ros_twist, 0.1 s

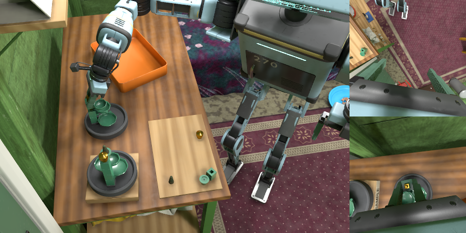R 560 -542 947, 33 -29 -90, -66 -75 0, 25. L 439 263 1124, 0 0 -100, 0 100 0, 110. Base. Camera 1113 161 1880, -54 -33 -77, -52 85 0

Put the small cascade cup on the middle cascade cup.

right_twist: {linear: {x: 0.003, y: -0.003, z: -0.045}, angular: {x: 0.02, y: 0.05, z: 0.00}}
right_gripper: {position: 0.000}
left_twist: {linear: {x: 0.000, y: 0.000, z: 0.000}, angular: {x: 0.00, y: 0.00, z: 0.00}}
left_gripper: {position: 0.110}
cmd_vel: {linear: {x: 0.000, y: 0.000}, angular: {z: 0.00}}
